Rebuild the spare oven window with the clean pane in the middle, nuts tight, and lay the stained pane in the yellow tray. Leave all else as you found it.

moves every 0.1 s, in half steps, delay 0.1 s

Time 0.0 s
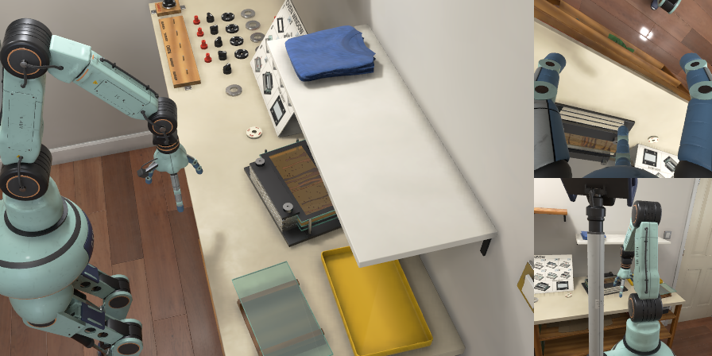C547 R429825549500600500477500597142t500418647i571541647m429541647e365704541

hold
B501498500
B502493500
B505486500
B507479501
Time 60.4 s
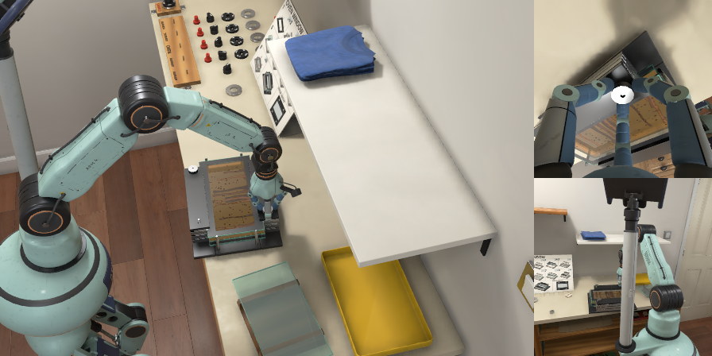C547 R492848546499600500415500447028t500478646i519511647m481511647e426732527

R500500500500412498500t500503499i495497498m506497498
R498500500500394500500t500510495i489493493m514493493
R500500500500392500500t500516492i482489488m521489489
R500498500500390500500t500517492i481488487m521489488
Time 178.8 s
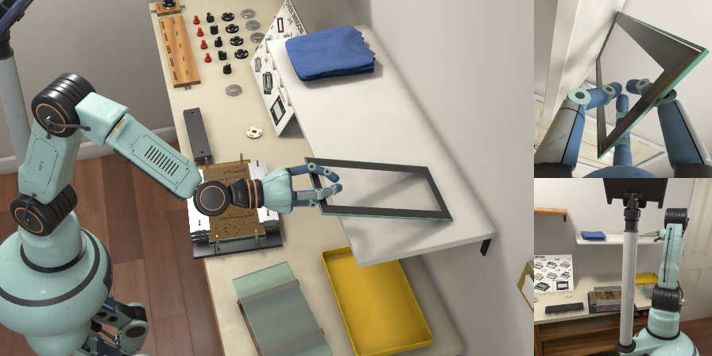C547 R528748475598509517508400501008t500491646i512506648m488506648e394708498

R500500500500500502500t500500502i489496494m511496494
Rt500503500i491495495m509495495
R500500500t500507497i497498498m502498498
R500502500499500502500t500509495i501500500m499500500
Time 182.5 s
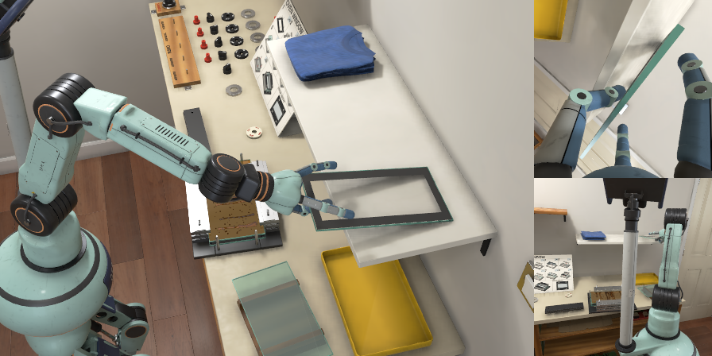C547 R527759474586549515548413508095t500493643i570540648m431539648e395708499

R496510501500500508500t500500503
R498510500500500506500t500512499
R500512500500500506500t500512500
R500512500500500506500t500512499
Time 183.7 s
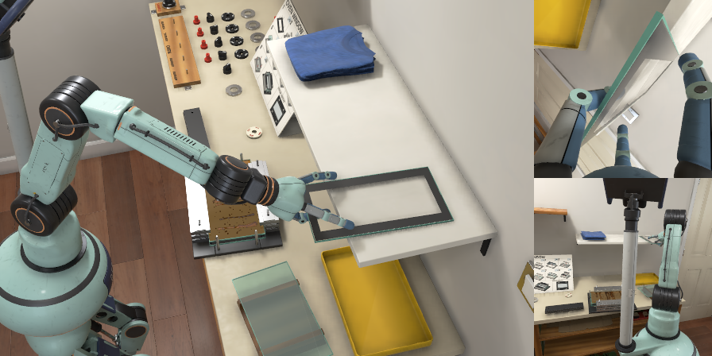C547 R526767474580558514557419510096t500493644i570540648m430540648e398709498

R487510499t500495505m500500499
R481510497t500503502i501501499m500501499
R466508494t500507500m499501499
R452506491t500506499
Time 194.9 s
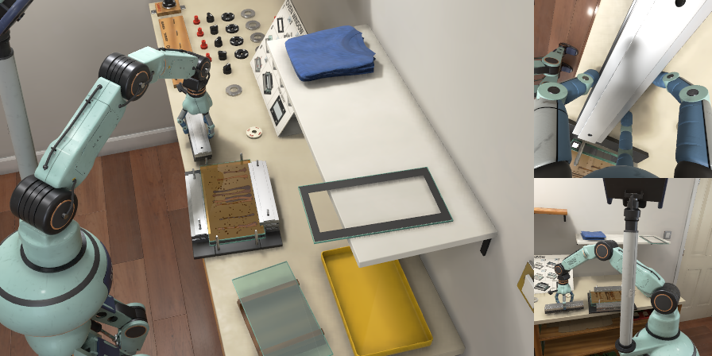C547 R435859644494600499597506523076t500457649i538528649m462529649e404753578

Rt500492498i508500498m491501498
Rt500499499i501497499m499498499
Rt500503499m504496499
Rt500502500m504496500
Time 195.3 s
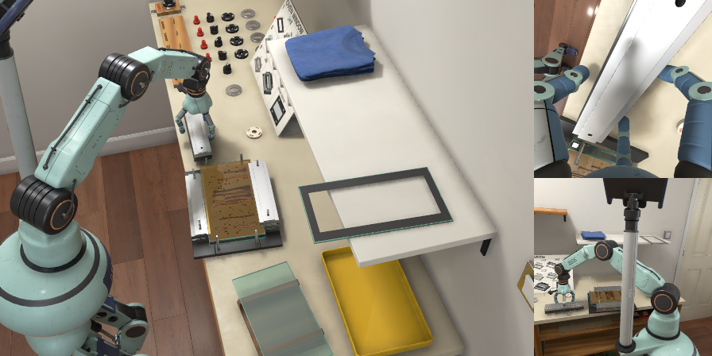C547 R435859644494600499597506523096t500446647i548529647m451530647e404753578

Ri498498500
hold
hold
hold
R500474500t500495500i504502500m496502500
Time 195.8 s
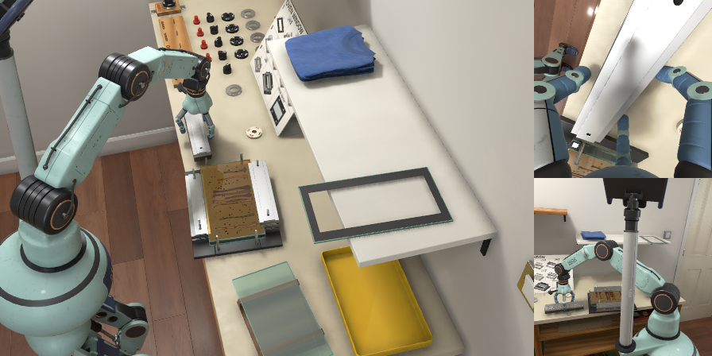C547 R435859644494600499597506523089t500448647i545527647m455527647e404753578

R501446498
R504434493
R510438483t500499500
R526450465
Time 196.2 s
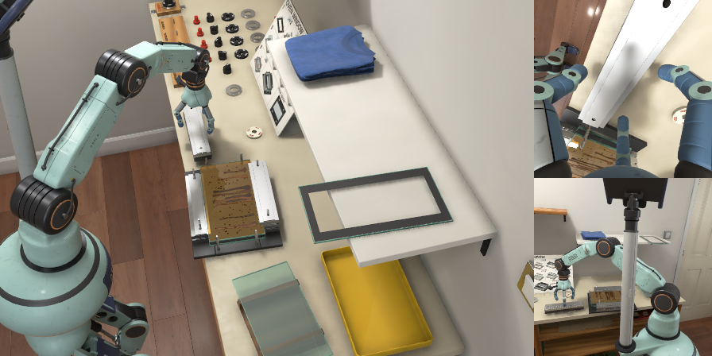C547 R435850643495600499597506523097t500443647i549528647m451528647e403748576

R540464447500502500500
R556480428
R565492414498504500500
R568498407498504500500
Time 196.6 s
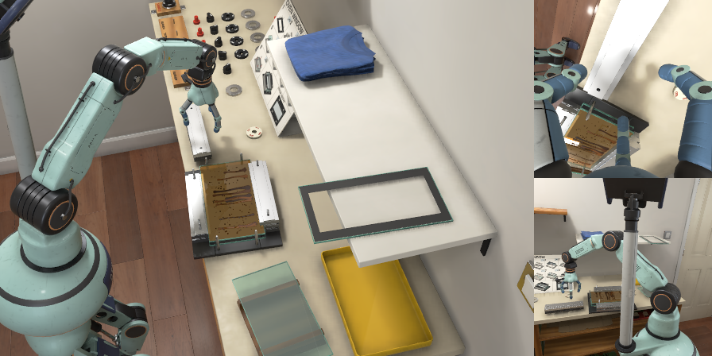C547 R444842632495600499597505522098t500443647i549528647m451528647e405740568

R570500406
R570500406500502500500
R571500406500504500500
R571500406
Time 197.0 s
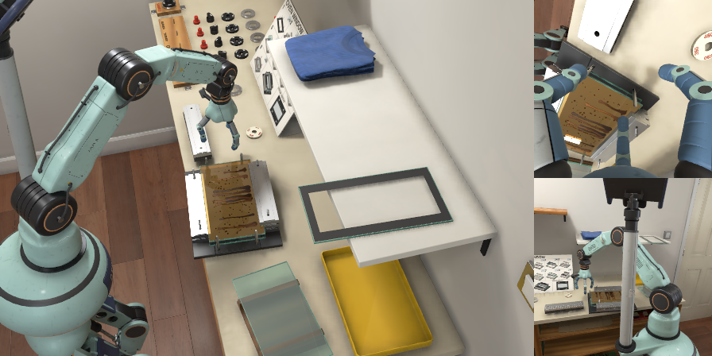C547 R459842612494600499598506520098t500443647i549528647m451529647e412735557

R568502407498504500500
R570500406
R567500411498502499500
R559504422498502499500
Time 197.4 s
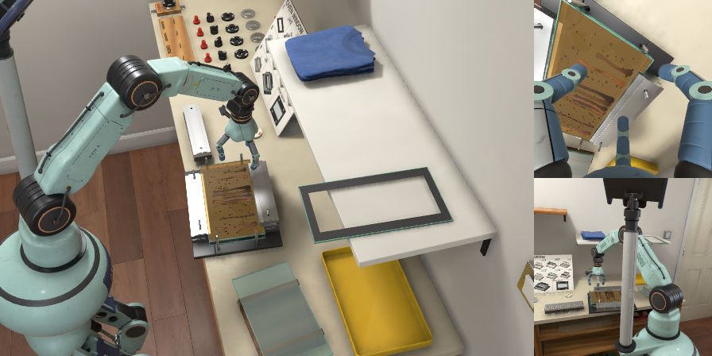C547 R474842591493600500598507517098t500443647i549528647m451529647e418734547

R548508437500502498500
R529510460
R517510477
R508506490498502500500
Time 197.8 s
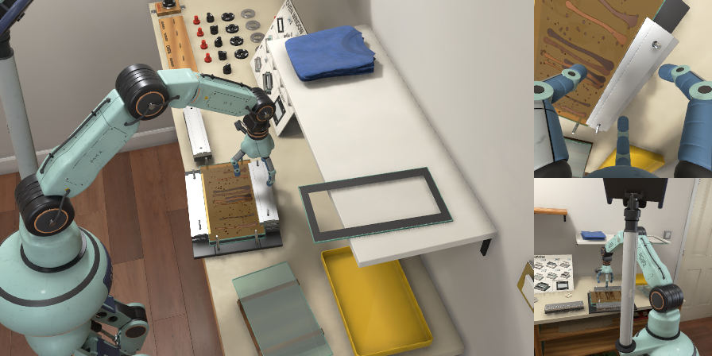C547 R484843578494600500599506516098t500443647i549528647m451529647e423736541

hold
hold
hold
R510512489
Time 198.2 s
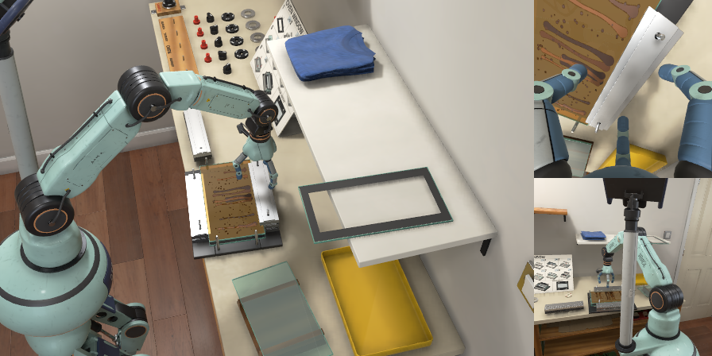C547 R485844576494600499599506515098t500443647i549528647m451529647e424736541

R518526481
R521534478
R517534479
R511532487
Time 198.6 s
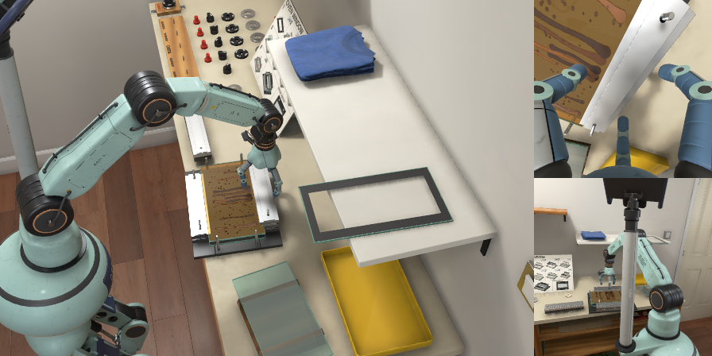C547 R489849572494600499599506515098t500443647i549528647m451529647e427739540

R505532495
R503526497
R502518500
R500508500
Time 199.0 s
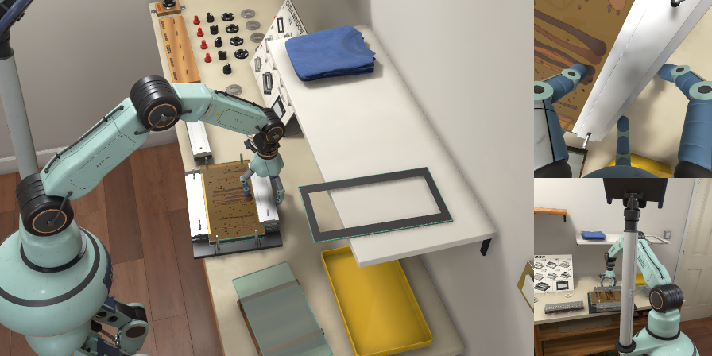C547 R490856571494600499599506515098t500443647i549528647m451529647e430743540

hold
R500500500
hold
Rt500512500i491495500m508495500
Rt500519501i486492500m513492500
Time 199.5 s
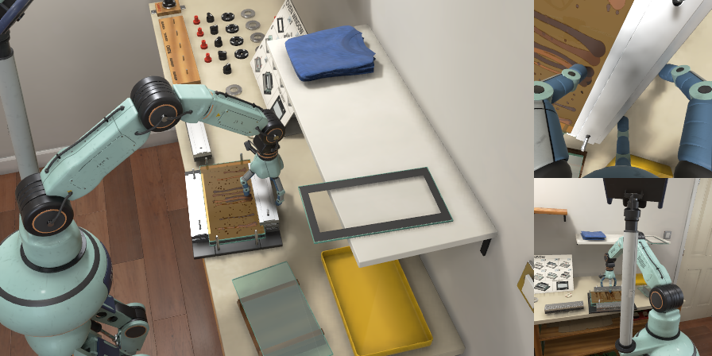C547 R490856571494600499599506515098t500443647i549528647m451529647e430744540

Rt500518501i487492500m513492500
Rt500516500i488493500m512493500
Rt500518499i489492500m511492500
Rt500521497i490491499m509491499
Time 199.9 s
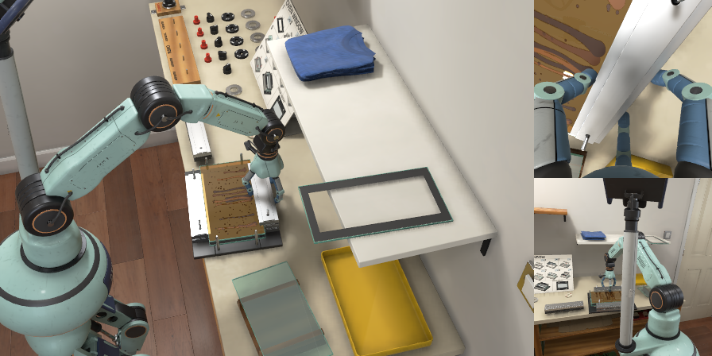C547 R490856571494600499599506515073t500456649i538524647m462524647e430744540

Rt500521496i493490499m506490499
Ri495490499m505490499
Ri496490499m504490499
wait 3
R500500500
R500496500
R500490500
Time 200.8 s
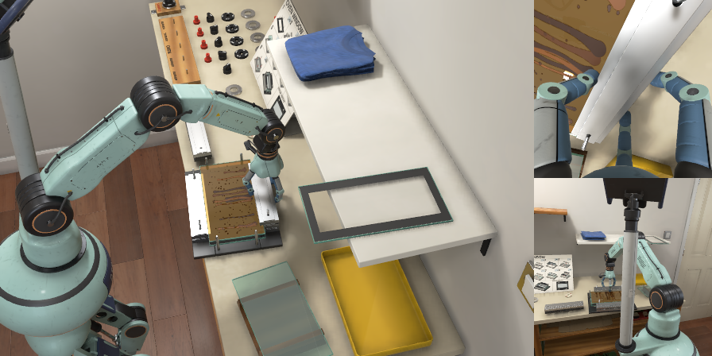C547 R490856571494600499599506515070t500458649i536525648m463525648e430744540

R500482500
R500478500
R500476500
R500474500
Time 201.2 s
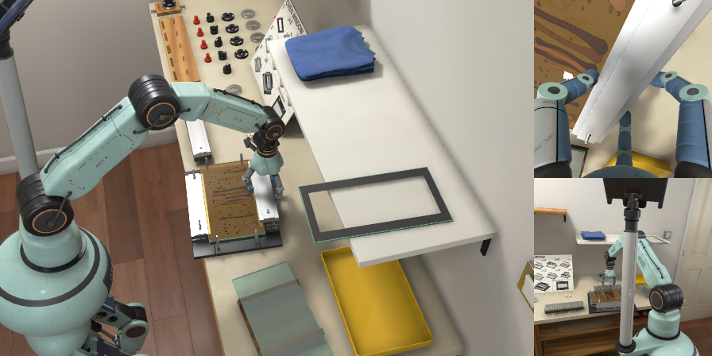C547 R490853571494600499599506515070t500459649i536525648m463525648e429742540

R500474500
R500474500
R500476500
R500478500
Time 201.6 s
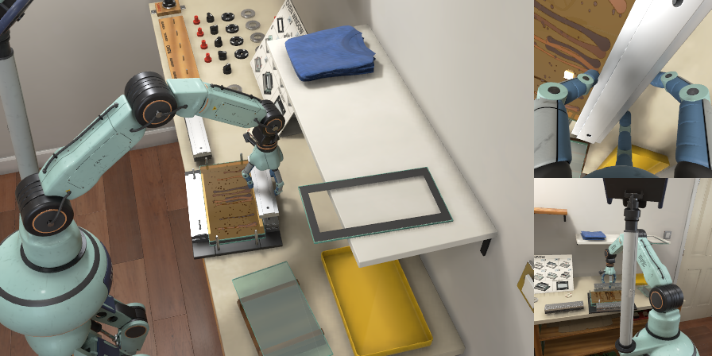C547 R490847571494600499599506515070t500459649i536525648m463525648e427739539

R500480500
R500488500
hold
hold
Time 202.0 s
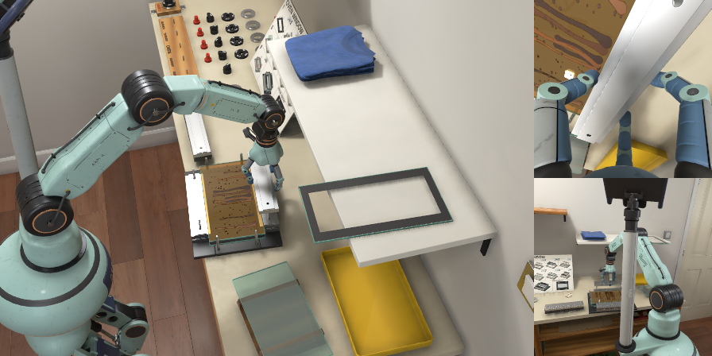C547 R490843571494600499599506515070t500459649i536525648m463525648e426737538

R486490518500498500500
R469480541
R452482563500498500500
R441490577500498500500
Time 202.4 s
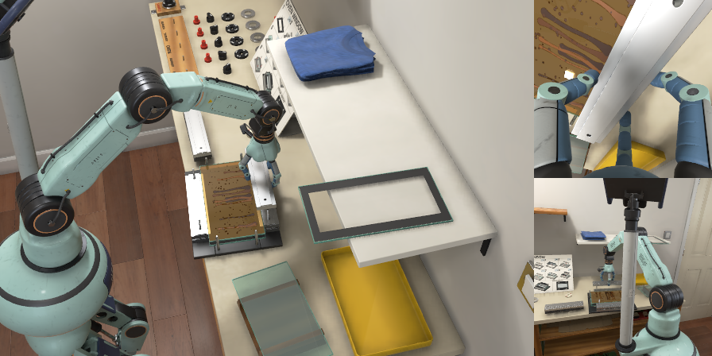C547 R487841575494600499599506516070t500459649i536525648m463526648e424736540

R434496584500496500500
R433498589
R432498591500498502500
R432500591500496502500
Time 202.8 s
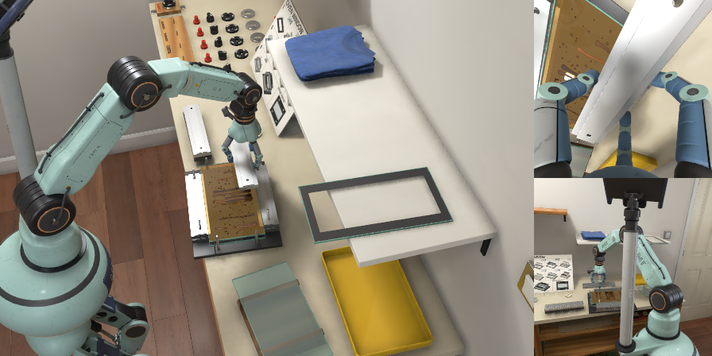C547 R473840593495600498598506518070t500459649i536525648m463526648e417734548

R431500589
R431500589502498500500
R430498592502498500500
R430498592500496502500
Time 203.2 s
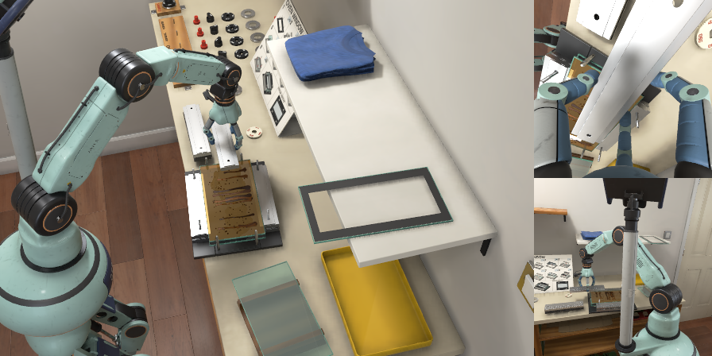C547 R458840613495600498598506520070t500459649i536525648m463526648e411735557

R433500589500496502500
R433502589
R439510579502498500500
R448520566
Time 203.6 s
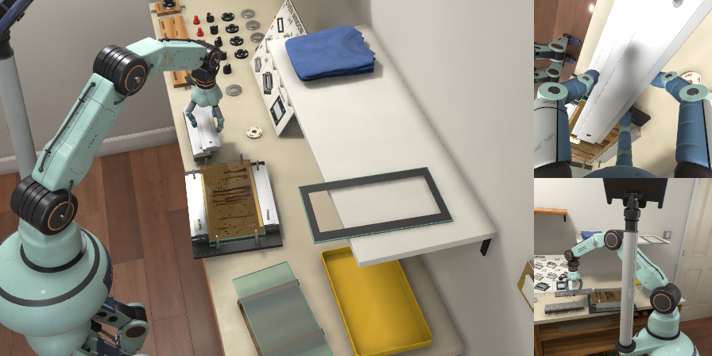C547 R443840633494600498597506522070t500459649i536525648m463526648e405740568

R466534546502498501500
R482546527
R492548510
R497542503
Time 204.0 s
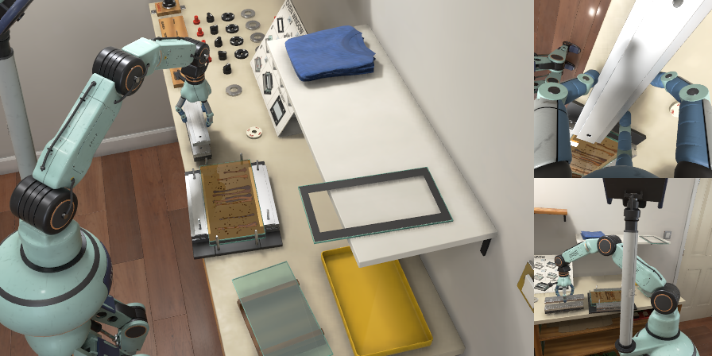C547 R435848644494600498597506524070t500459649i536525648m463526648e402747575

R500528500
R502514500
R502506500
hold
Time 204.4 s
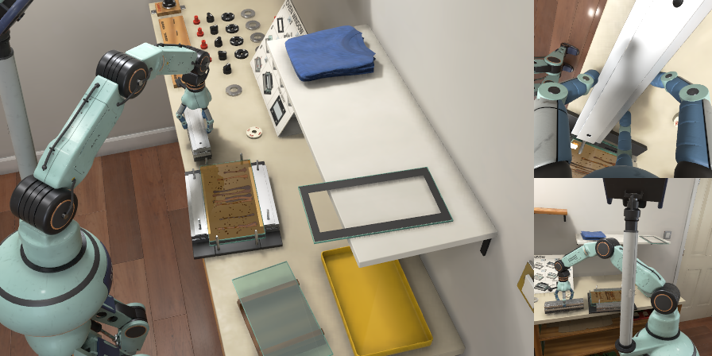C547 R435854644494600499597506524070t500459649i536525648m463526648e403750577

hold
R500500498t500515497i496494499m504494499
Rt500505499i499497500m501497500
R500500500t500499500i501500500m499500500
Rt500496500i503501500m497501500
Rt500495500i505502500m495502500
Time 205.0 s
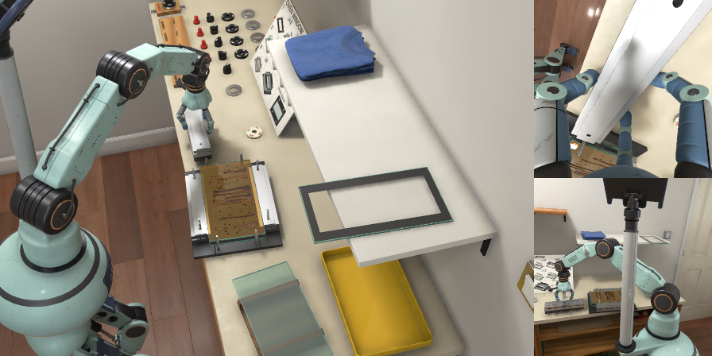C547 R435855644494600499597506524073t500457649i536526648m463527648e403750577

Rt500485498i514504499m486505499
Rt500489498i511502499m489503499
Rt500495498i504499499m496499499
Rt500502499i499497499m502496499
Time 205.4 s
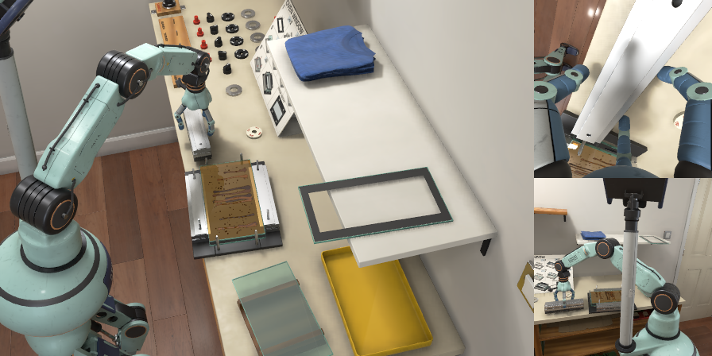C547 R435855644494600499597506524096t500444648i547529648m452530647e403750577

Rt500503499
Rm502498500
hold
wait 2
R500482500
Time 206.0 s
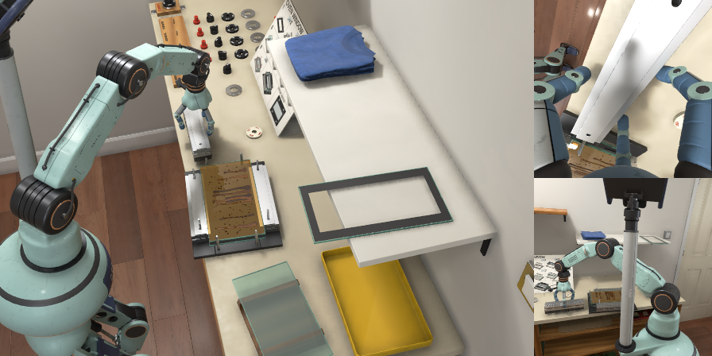C547 R435855644494600499597506524089t500448646i546526647m454527647e403750577

R500466500
R498464500
R500472500
R500484500
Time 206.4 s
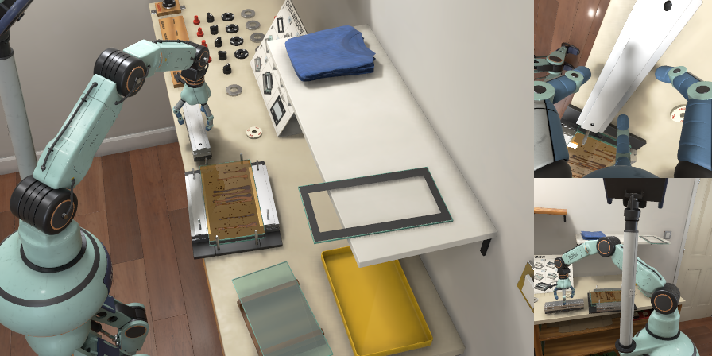C547 R435848644494600499597506524089t500448646i546526647m455526647e402748576

R500494500
hold
hold
Rt500511500i511506500m489506500
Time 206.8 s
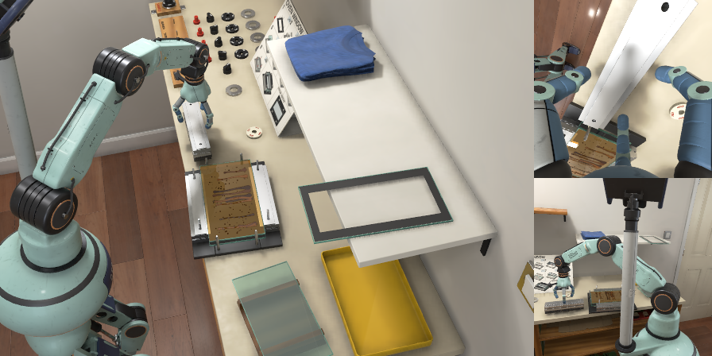C547 R435847644494600499597506524089t500448646i546526647m455526647e402747575

Rt500515502i507504501m493504501
Rt500508505i507504501m493504501
Rt500508504i505503501m495503501
Rt500512502i505503501m495503501
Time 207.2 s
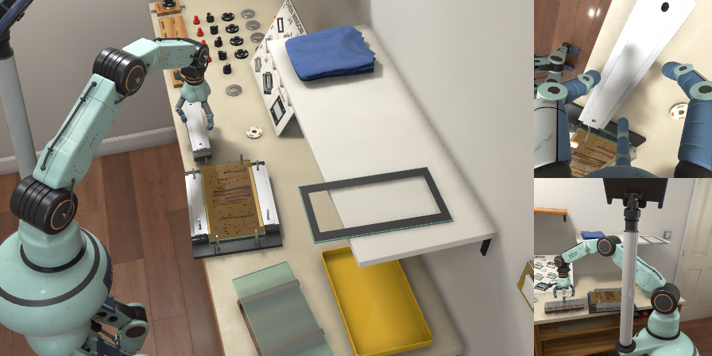C547 R435847644494600499597506524094t500459650i554531648m446531648e402747575

Rt500517499i505503500m495503500
Rt500518498i506503500m494503500
Rt500518497i506503500m494503500
Rt500516497i505503500m495503500
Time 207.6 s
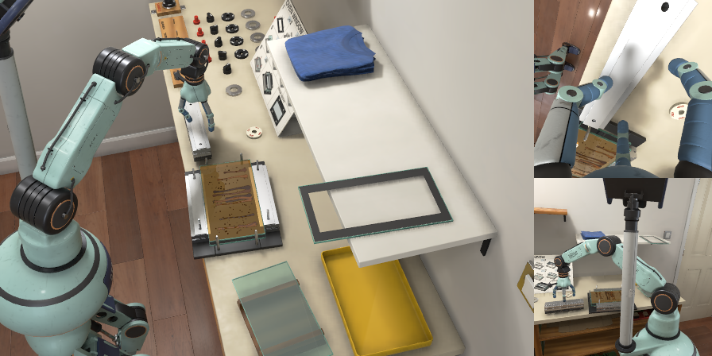C547 R435847644494600499597506524092t500479650i561535648m439535648e402747575

Ri506504499m495503499
Ri506504499m494503499
Ri505503498m494503498
R500498498500498498500i503502499
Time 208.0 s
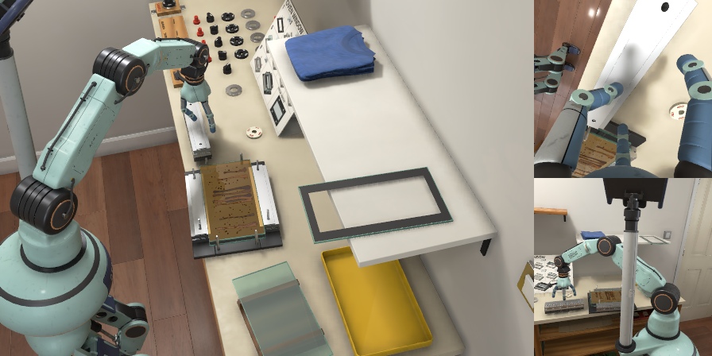C547 R435847644494600499597506524095t500492647i569540647m432539647e402747575

R504480491499496496500
R507462480501494496500m499501500
R514460455504486491500
R522470433505478486500
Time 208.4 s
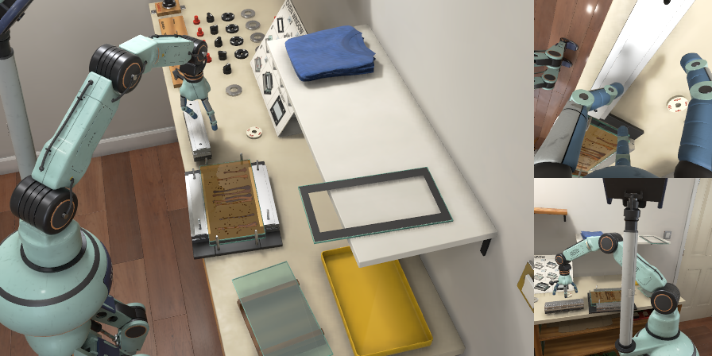C547 R436842641497600500596503528099t500492647i571541647m429541646e401743573

R530482412506472482500
R535494399507468480500
R537498392511464479500
R537498390511464479500
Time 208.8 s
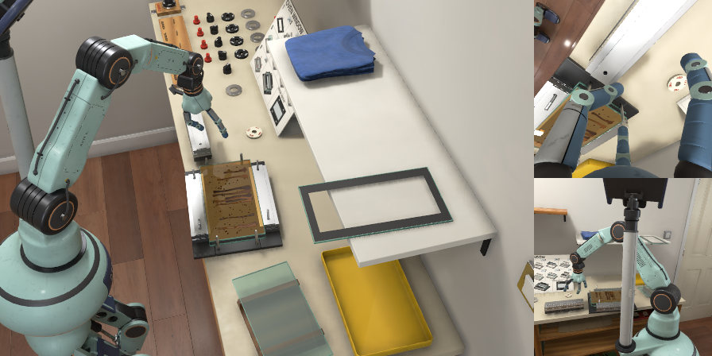C547 R443839621510599507587488548099t500492647i571541647m429541646e399728559

R533498393511466479500
R531500393514464480500
R524500414513470486500
R518500432510478489500
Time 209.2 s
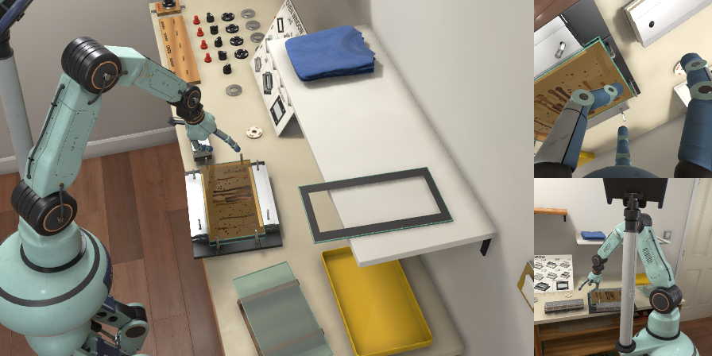C547 R450838598521595522568470567099t500492647i571541647m429541646e398716542

R515500443508480492500
R515498443508480492500
R515500445508482492500
R513500452509484494500
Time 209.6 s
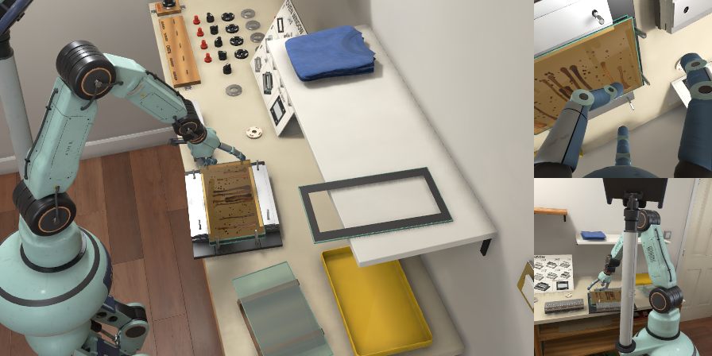C547 R453838586523592532555461573099t500492647i571541647m429541646e397712532

R511500454509484494500
R513500453509484494500
R517500442511480493500
R521500419514470490500
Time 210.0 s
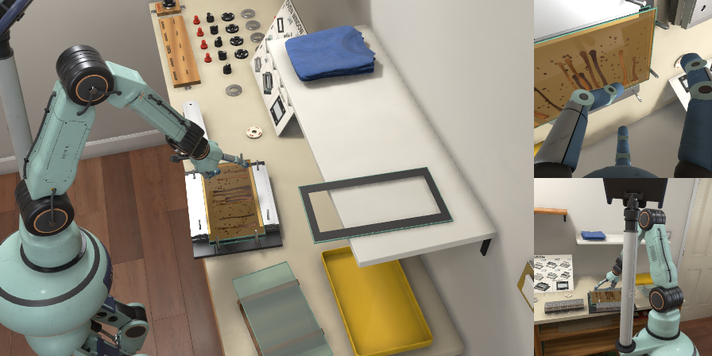C547 R456838575523588541545453576099t500492647i571541647m429541646e398711526

R526500399520464489500
R530502389522464490500
R532504389523464492500
R532506389521462495500
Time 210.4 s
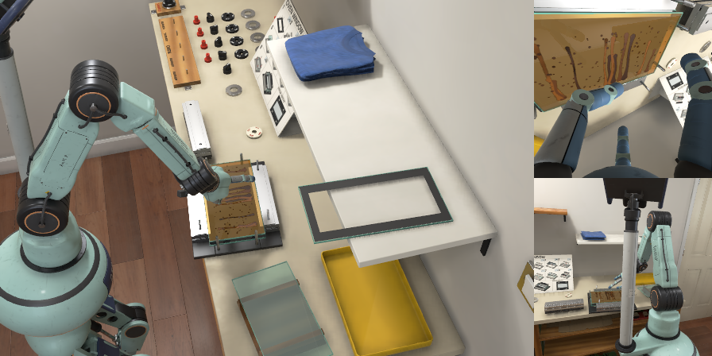C547 R462838554516579559521439576099t500492647i571541647m429541647e405713515

R530506388522462497500
R530506389522464499500
R528512398520466499500
R524522414517470502500
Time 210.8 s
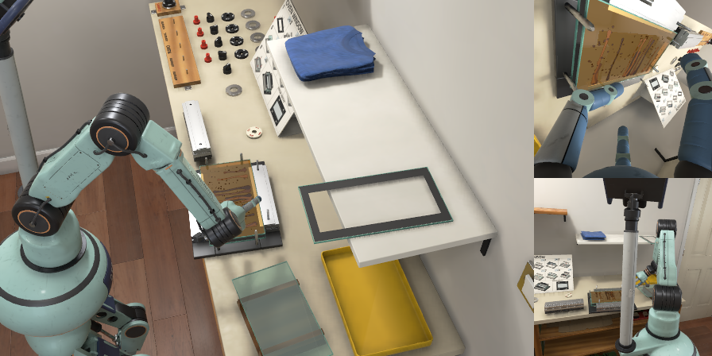C547 R468838530499567574499426567099t500492647i571541647m429541647e419723500

R518534438513478503500
R509546471508488500500
R504554493504494499500
R500556508
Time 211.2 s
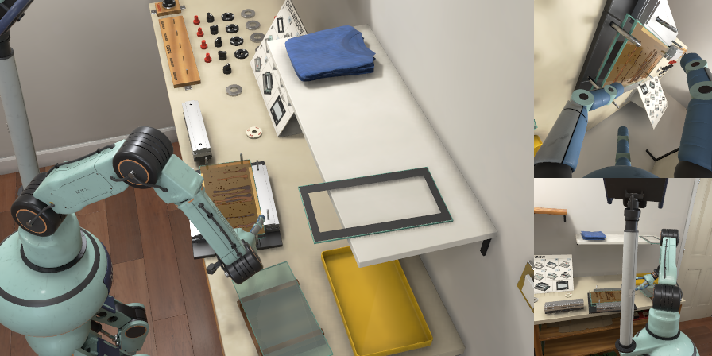C547 R471846519488560579491420560099t500492647i571541647m429541647e430737489

R499550515500500500500
R498540515
R498526509
R499512504
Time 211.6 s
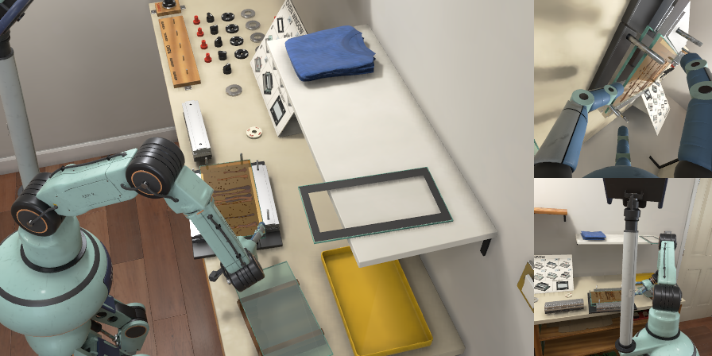C547 R471856522487560579490420559099t500492647i571541647m429541647e435745489

hold
R500500500
hold
R499502502
R499508511
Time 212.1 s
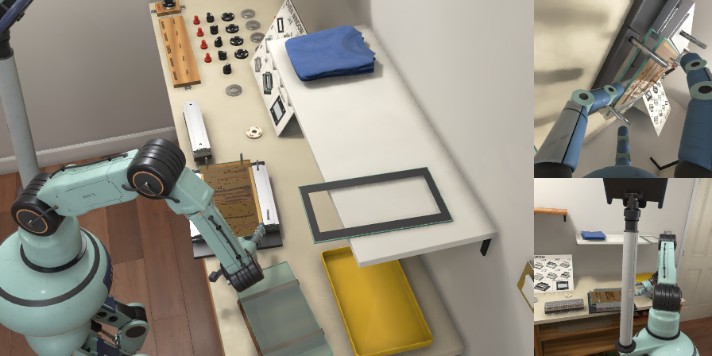C547 R471857522487560579490420559099t500492647i571541647m429541647e436745489

R496512517
R497512521
R497508521
R497504519
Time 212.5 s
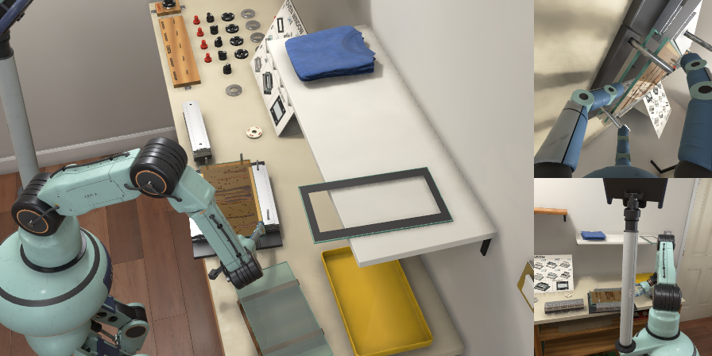C547 R470859526487560579490420559099t500492647i571541647m429541647e437746490

R497500519
R497498519
R496498524
R495498530t500500499
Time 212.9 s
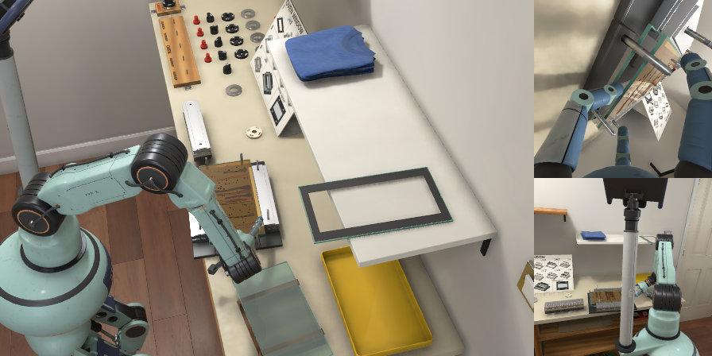C547 R469859530487560579491420559099t500492647i571541647m429541647e437746493

R495496538
R493496545t500501498
R493494545t500503498
R496484532504500501500t500505498
